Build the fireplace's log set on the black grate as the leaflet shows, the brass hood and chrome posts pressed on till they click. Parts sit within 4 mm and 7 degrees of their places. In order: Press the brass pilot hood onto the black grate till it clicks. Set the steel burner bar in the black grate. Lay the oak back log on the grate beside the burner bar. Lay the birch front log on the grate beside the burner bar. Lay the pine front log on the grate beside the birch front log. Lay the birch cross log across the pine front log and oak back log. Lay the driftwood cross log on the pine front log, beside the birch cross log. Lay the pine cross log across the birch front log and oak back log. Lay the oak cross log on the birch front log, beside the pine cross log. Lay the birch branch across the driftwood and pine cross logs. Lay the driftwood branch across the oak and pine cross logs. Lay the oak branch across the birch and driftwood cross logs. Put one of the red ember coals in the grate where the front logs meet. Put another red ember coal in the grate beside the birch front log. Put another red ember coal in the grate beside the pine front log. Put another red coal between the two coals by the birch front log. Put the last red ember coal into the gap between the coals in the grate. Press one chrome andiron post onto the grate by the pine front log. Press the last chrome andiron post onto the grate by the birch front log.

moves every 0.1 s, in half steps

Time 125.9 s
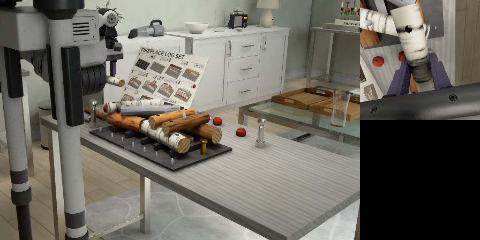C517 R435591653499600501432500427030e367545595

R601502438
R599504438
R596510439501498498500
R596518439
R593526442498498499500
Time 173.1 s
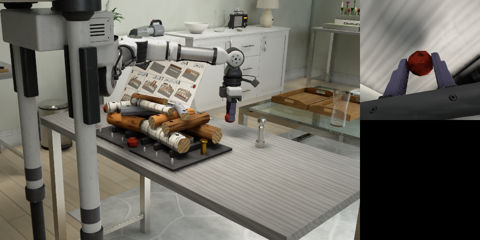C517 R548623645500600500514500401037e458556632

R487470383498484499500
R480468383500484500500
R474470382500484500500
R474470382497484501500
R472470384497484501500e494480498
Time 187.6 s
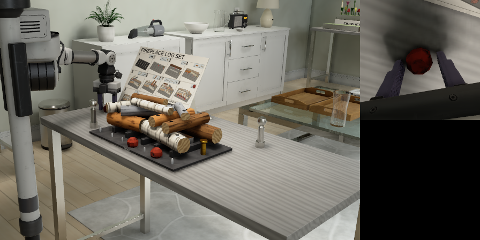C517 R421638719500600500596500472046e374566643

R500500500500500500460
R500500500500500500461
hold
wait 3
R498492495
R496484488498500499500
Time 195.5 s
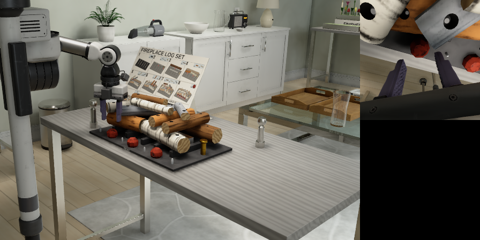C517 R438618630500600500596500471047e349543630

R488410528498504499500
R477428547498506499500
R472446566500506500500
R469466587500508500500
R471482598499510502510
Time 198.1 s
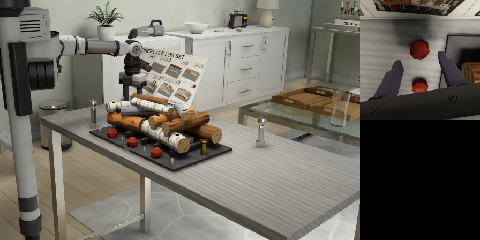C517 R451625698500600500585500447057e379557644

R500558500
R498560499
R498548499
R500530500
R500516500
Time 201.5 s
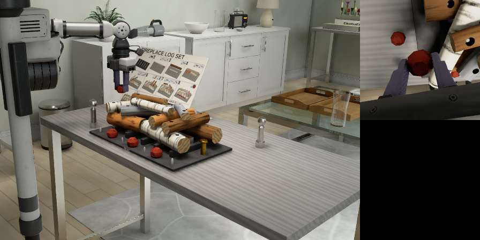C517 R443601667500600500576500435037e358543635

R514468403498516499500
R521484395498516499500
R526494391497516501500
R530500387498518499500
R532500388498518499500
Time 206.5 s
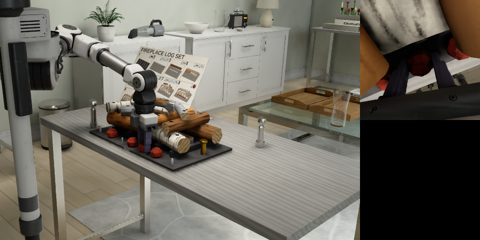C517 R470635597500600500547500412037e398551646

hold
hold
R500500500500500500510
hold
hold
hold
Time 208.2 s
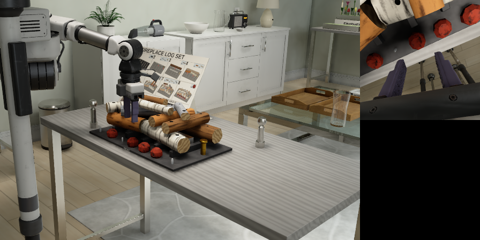C517 R456610608500600500551500414047e376538640

R428436570500492500500
R436450579500492500500
R442462590500490500510
R449478601499490502500
R455488609499490502500
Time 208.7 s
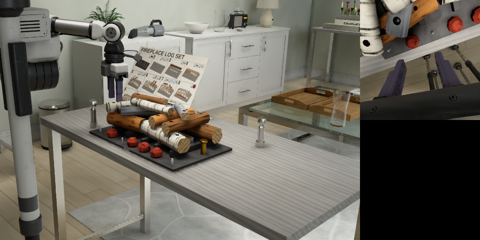C517 R441600629500600499557499418047e352537630

R461496616502492501500
R463502616502490501500
R468510614502490501500
R473522611502490501500
R482538604502492501500
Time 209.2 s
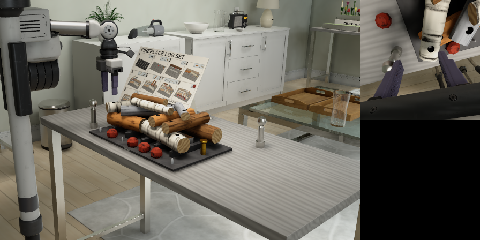C517 R433602657500600500564500423057e347541628

R489554596502492501500
R498570589502494501500
R505578580502494501500
R508574567
R509560552
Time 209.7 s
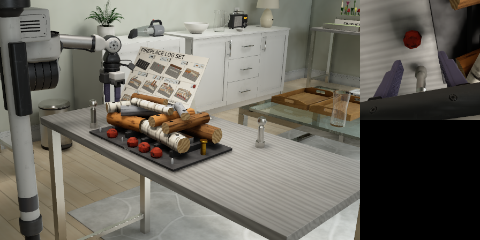C517 R433619677500600499567500426057e353551634

R507540534502498501500
R505524521
R503512510
hold
hold
hold
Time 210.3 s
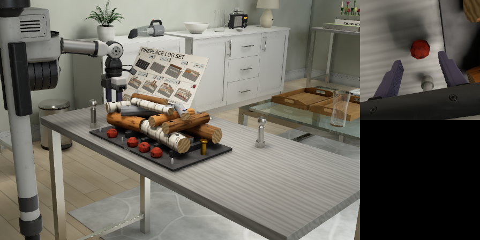C517 R434624681499600500568500427057e356554636

hold
R500510500501500498500
R498522499
R499544497
R499556497500498500500
R498558499
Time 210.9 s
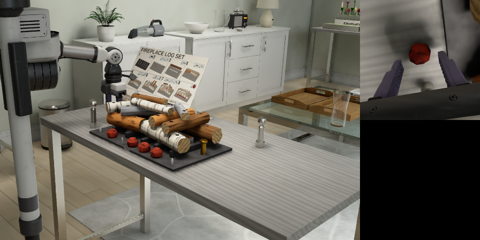C517 R434631680500600500568500427057e356558636

R497548501
R500532500
R500518500
Re498510499
hold
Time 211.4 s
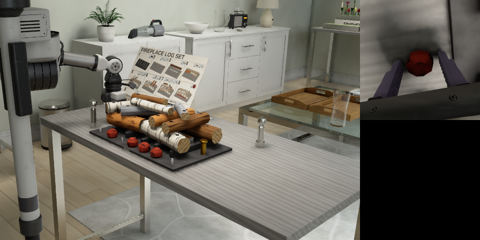C517 R433638681500600500569500427057e356562636

hold
R500498500500500500460
R500500500500500500460
R500500500500500500460
hold
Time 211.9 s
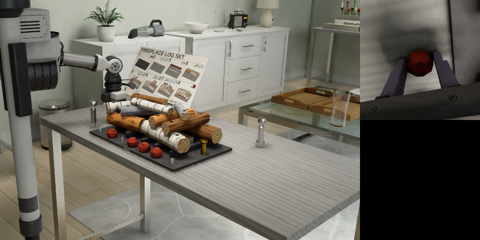C517 R433638681500600500569500427039e356562636

R500500500500500500460
R500500500500500500490
R500500500500500500490
R500500500500500500490
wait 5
R501492496500498500500
R503482492500496500500
R505464485500492500500
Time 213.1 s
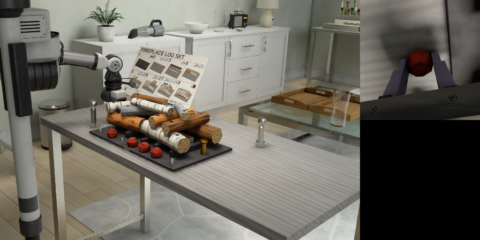C517 R434636680500600500570500429038e356561636

R508448477500488500500
R511428468500482500500
R513414462497478501500
R517402459497476501500
R518398455498476499500
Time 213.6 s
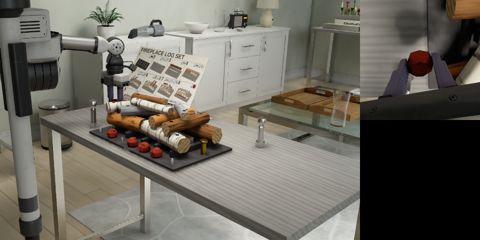C517 R437616671500600500581500442038e355551634

R520404450500472500500
R520414444500468500500
R524432434500462500500e503460492
R528448423498458499500e505464493
R532468411498450499500e510464495
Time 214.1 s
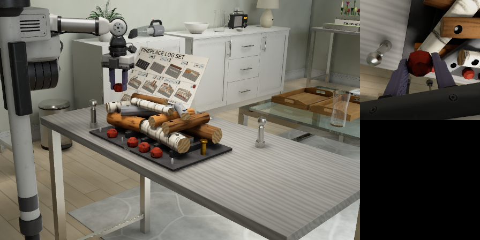C517 R442598655500600500595500469038e355539632

R535484402500444500500e517462495
R537494396500440500500
R536500394498440499500e527484508
R535510402498444499500e530504517
R531524413498452499500e533512520
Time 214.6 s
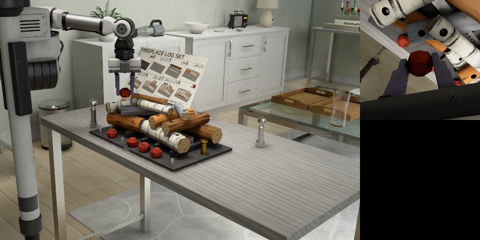C517 R451598630500600500598500518038e360533633

R524540432500462500500
R518550451500472500500
R508556471500482500500
R505556487498490499500
R501542496
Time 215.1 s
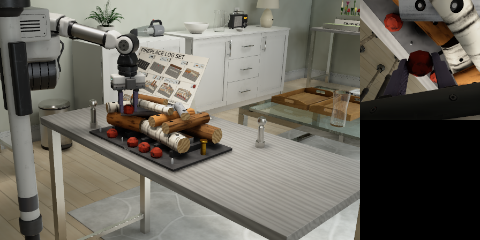C517 R454611621500600499593500536038e367535636

R500528500
hold
R500504500
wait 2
R496510499
R492522497502500501500
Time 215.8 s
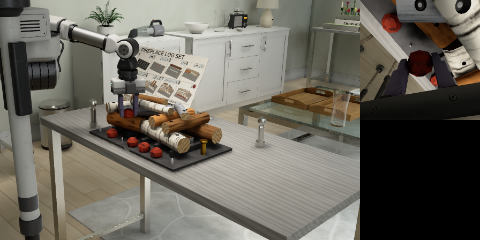C517 R454614621500600500593500536038e367537637

R482544496
R477560494
R477566492
R481558493
R489540496
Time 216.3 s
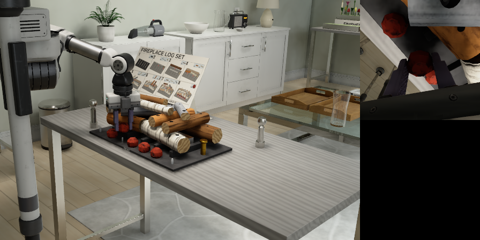C517 R450627619500600500593500536038e365543638

R494524500
hold
hold
hold
hold
R500502500
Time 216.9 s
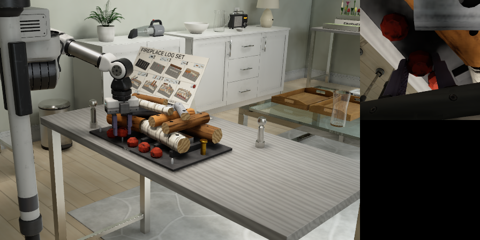C517 R449630619500600500593500536038e365544638

R503504499
R503508499
R500510500
R500510500
R500510500
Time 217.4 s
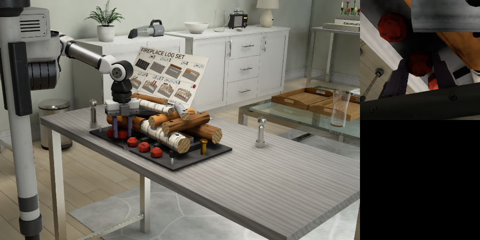C517 R449632619500600500593500536038e365545639

R500510500
R500512500
R500510500
R500510500
R499510502
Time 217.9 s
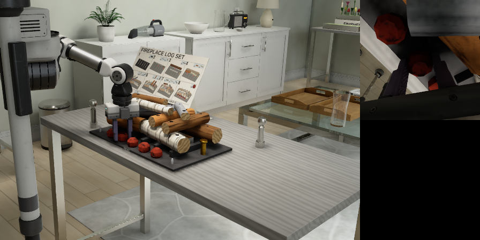C517 R449635619500600500593500536038e366547639

R500510500
R500508500
hold
hold
R500502500499500502510
R500498500
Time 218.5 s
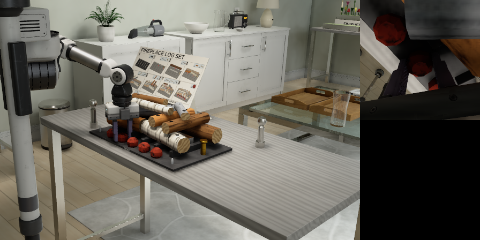C517 R449635619499600500593501536038e366547639

hold
hold
hold
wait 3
R500492500499500497500
R498482499
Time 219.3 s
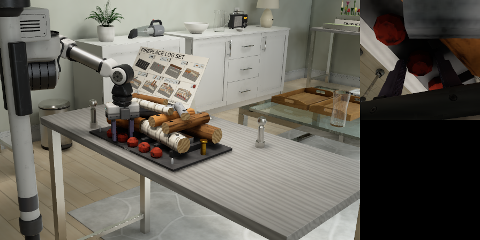C517 R450635619500600500593500535048e366547639

R491468501501504498500
R482460502500508500500
R468452508500514500500e450476474
R449448512500520500500
R431452522500530500500
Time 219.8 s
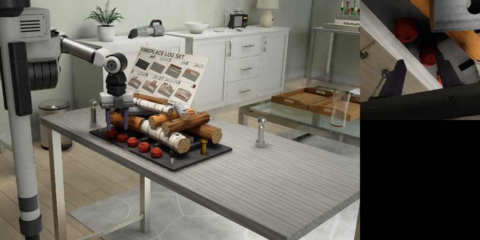C517 R443624621501600500596499527048e357541634

R419460530500538500500
R417468542498544499500
R421470555500548500504
R432470571499552502500
R441468583499554502500
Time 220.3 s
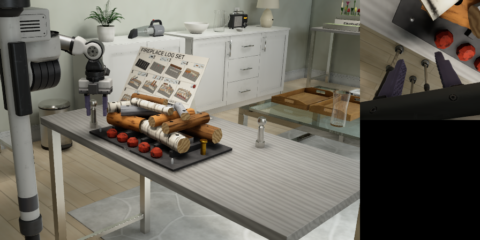C517 R424615632501600500599499490048e336538617

R454468592500554500500
R463468597500552500500
R474472597502550501500
R485474590500546500500
R496480577500536500500
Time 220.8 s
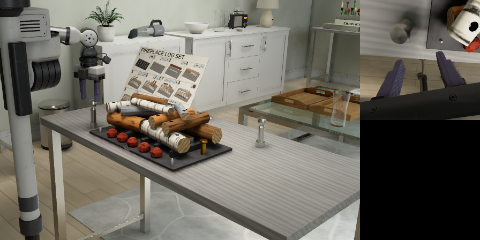C517 R415608655500600499586499449052e334540616

R500484564502528501500
R503490544502518501500
R501492526502510501500
R502496511
hold
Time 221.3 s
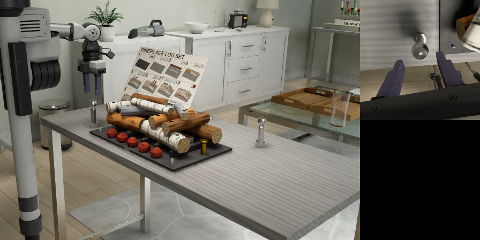C517 R415605665500600499578500437052e338541620

hold
hold
R498512499
R499524497500502500500
R499544497e496528505
R501558498
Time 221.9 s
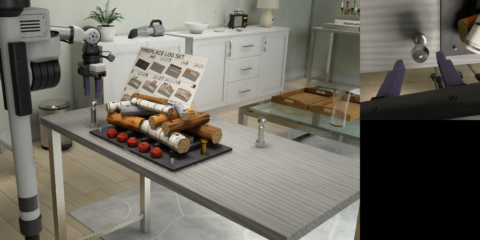C517 R415610665500600500577500436052e338543620

R500560500
R500550500
R498530499
R500516500
R500506500
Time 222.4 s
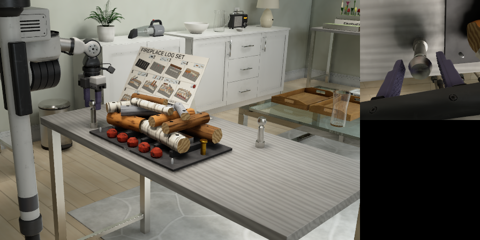C517 R415620665500600500577500436052e337548621

hold
hold
R500500500500500500460
R500500500500500500460
R500500500500500500460
R500500500500500500460
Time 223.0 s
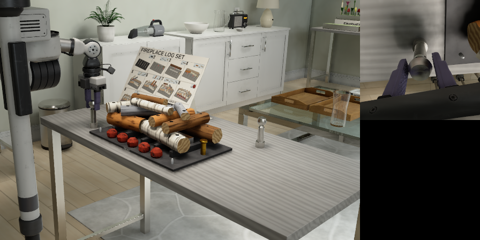C517 R415620665500600500577500436033e337549621

R500500500500500500467
hold
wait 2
R501492496
R505480493
R507460486
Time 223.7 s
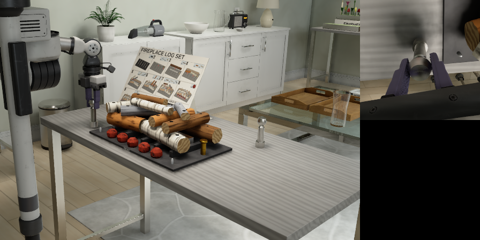C517 R416618664500600500577500436033e337548621

R512444479
R514424473500498500500
R518416468
R517418470
R514434473
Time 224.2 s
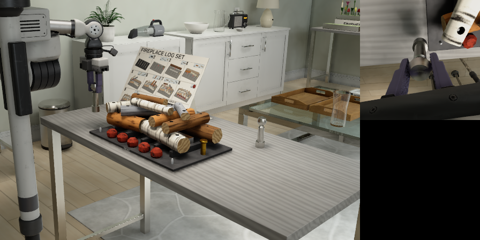C517 R420600657500600500578500437033e338538619

R509454482
R506472489
R503486497
hold
hold
hold
